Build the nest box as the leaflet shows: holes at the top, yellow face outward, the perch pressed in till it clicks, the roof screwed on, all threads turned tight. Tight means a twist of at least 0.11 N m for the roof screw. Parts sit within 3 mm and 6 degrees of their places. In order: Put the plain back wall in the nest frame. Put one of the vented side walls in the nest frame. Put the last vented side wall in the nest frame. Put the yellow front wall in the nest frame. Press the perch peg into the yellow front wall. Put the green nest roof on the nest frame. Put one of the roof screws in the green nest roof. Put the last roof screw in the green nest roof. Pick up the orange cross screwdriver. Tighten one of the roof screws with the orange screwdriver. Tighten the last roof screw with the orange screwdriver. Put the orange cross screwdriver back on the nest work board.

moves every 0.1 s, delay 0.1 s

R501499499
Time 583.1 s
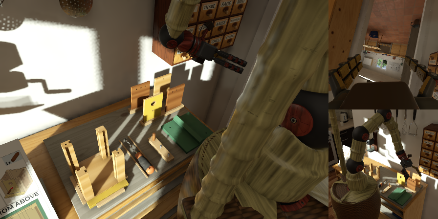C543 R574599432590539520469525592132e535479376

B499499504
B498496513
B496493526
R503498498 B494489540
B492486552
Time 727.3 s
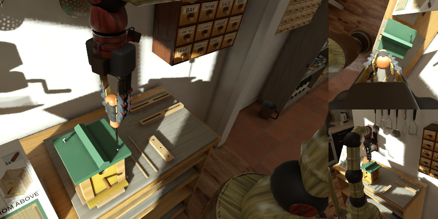C543 R477594350500600500407500536031e576505319

R501498500500467501500
R502498500500487501500
R502498500
hold
R502499500500500500500
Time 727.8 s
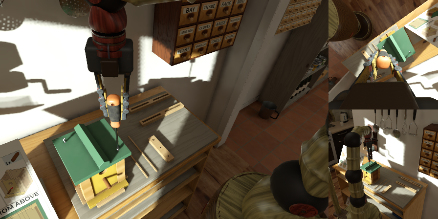C543 R476594350499600501401499487031e576505319

R501502500
R501506500500503500500
R502505500500522500500
R503501500500542500500
R504502499500554500500
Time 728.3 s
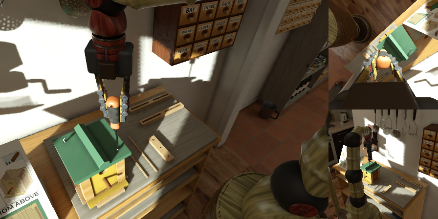C543 R476595350499600501400499507031e575506319

R504502499500556500500
R504502498500556500500
R502502500499556499500
R502502499499557499500
R503502499499557500500
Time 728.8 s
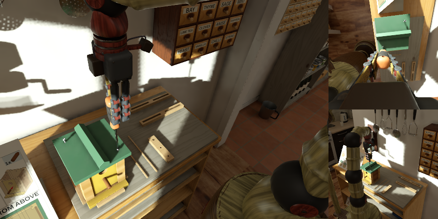C543 R477595349500600500451500587031e576506319

R503502498500557500500e498497500
R503502498500556500500
R501502497500556499500
R500502497500557499500
R500502498500557499500
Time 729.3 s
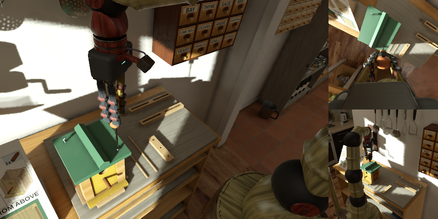C543 R477595348500600500556500583031e575505318

R501502499499556500500
R501502500499556500500
R500502499500557500500
R500502499500557500500
R500502499500556500500
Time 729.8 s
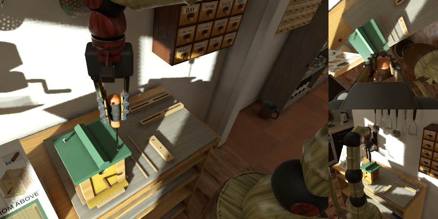C543 R476595348500600499600500498031e575505319

R500502500500556500500
R500502500500557500500
R500502502499557500500
R500502502499557500500
R500502501500556500500
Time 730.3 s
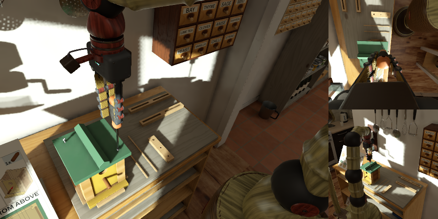C543 R475596348499600499552500415031e574505319

R501502502500553500500
R503502501500534501500
R503502500500514501500
R502502500500503500500
hold
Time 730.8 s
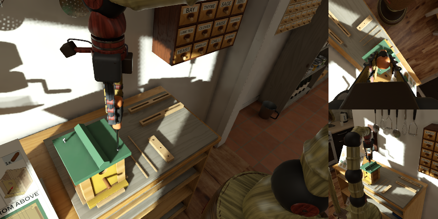C543 R475596348498600500505500400031e575505319

hold
R502498500
R503494500
R502493500
R502494500500496500500
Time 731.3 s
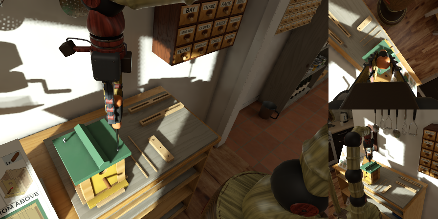C543 R475594349498600500505500400031e575505319

R502497499500478500500
R503498498500458501500
R503498498500447501500
R503498498500444500500
R503498498500444500500
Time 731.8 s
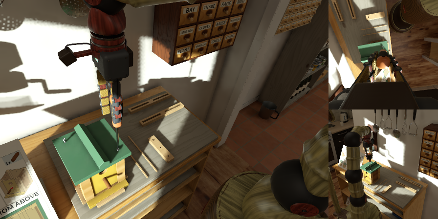C543 R476594348499600499568500426031e576505318

R503498500499445500500
R503498501499445500500
R504498500500444500500
R505499500500444501500
R505498500500444501500
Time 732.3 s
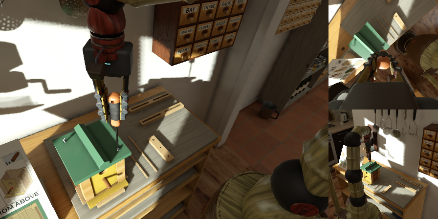C543 R476594348500600499599501517031e576505318

R504498501500444500500
R503498502500444500500
R502499502500445500500
R503498502500445501500
R503498502500444501500
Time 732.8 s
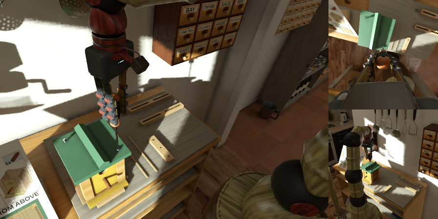C543 R477594348500600499539500592031e576505318

R502498502500444500500
R501498502500444500500
R500498502500444500500
R501498502500444501500
R501498502500444501500
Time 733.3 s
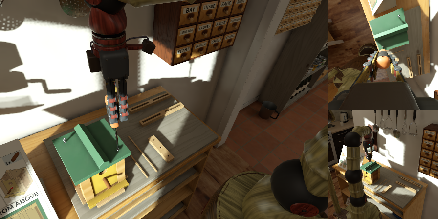C543 R477594349501600500444500583031e576505319

R501498501500444501500
R500498501500444501500
R498498500500445500500
R499498500500448500500
R500498500500466500500
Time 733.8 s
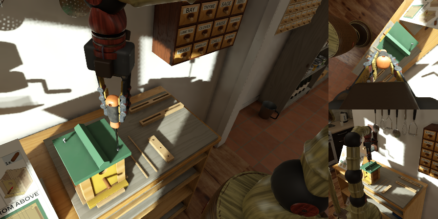C543 R476594350500600501400500499031e575505319

hold
R503498500500498501500
hold
hold
R501502500
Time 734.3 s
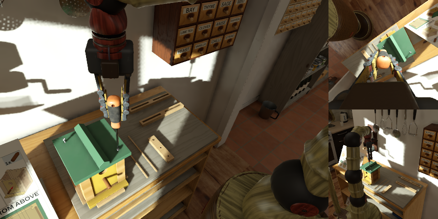C543 R476594350499600501401499487031e576505318

R500506500500503500500
R502505500500522500500
R503501500500543500500
R504501500500554500500
R504501501499556500500
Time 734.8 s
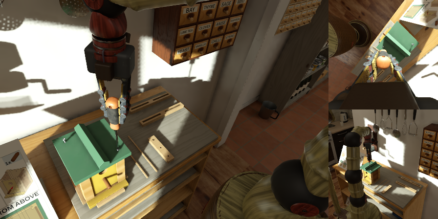C543 R476596350499600501407499536031e575505319

R504501500499556500500
R502501499500557499500
R502501498500557499500
R502501498500556499500
R503501498500556500500
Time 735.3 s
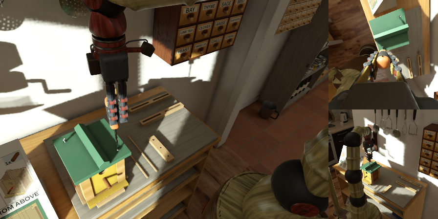C543 R477596349501600500479500598031e575505319

R503501498500557500500
R502501498500557500500
R502501498500556500500
R501501498500556500500
R501501498500557500500
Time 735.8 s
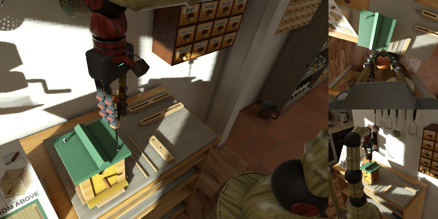C543 R477596348500600499571501571031e576505318

R500501498500557500500
R500501500499556500500
R500501500499556500500
R499501499500557500500
R499501500500557500500
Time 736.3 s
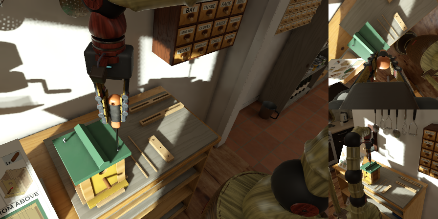C543 R476596348499600499599500488031e575506319

R499501500500556500500
R500501501500556501500
R501501502500557501500
R501501502500557501500
R501501502500553500500
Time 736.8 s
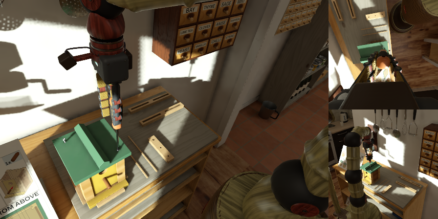C543 R475596348498600499534500406031e575506319

R501501501500534500500
R501501501500514500500
hold
R502501500
hold
R502498500
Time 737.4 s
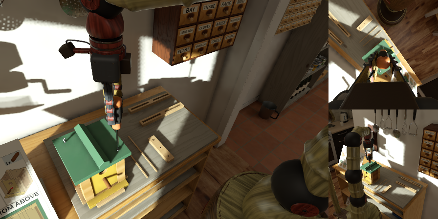C543 R475596349499600500505500400031e574506319

R502495500
R502493500
R503494500500497501500
R504497499500478501500
R502498498500457500500
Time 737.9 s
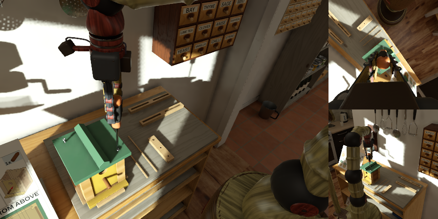C543 R475595349498600500509500400031e576505318

R502498498500446500500
R502498499500445500500
R503499500499445500500
R504498500499445500500
R504498499500444500500
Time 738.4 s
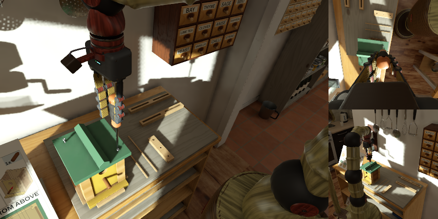C543 R475595348499600499581500441031e575506319

R505498500500444501500
R505498500500444501500
R503498500500445500500
R503498501500444500500
R503499501500444500500
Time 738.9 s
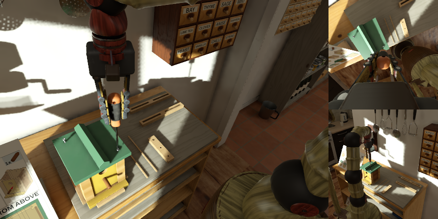C543 R477595348500600499589501545031e575506318

R504499502500444501500
R504498502500444501500
R502497502500444500500
R501498502500445500500
R500498502500445500500
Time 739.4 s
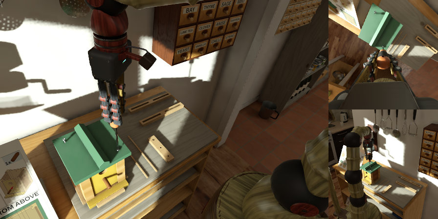C543 R477595349501600500510500600031e576506319

R501499502500444501500
R501498502500444501500
R502498502500444501500
R501498502500444501500
R499498501500444500500
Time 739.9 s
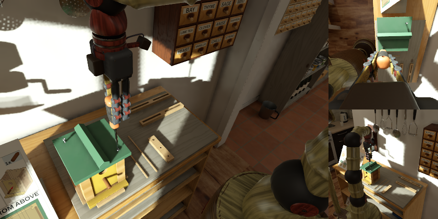C543 R477595350500600501422499562031e576506319

R498498501500444500500
R498498500500448500500
R501498500500467501500
R503498500500487501500
R503498500
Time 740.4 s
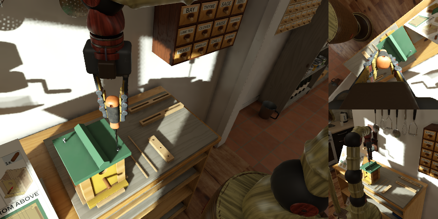C543 R476595350499600501401499488031e576506319

hold
hold
hold
R502502500
R502505500500503500500
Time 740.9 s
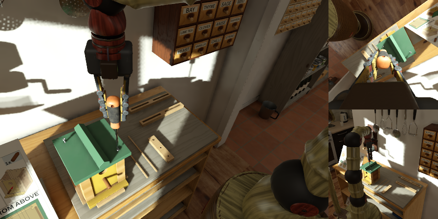C543 R476595350499600501401499487031e575506319

R503505500500523500500
R503502500500544500500
R504502499500556500500
R504502499500559500500
R504502498500559500500
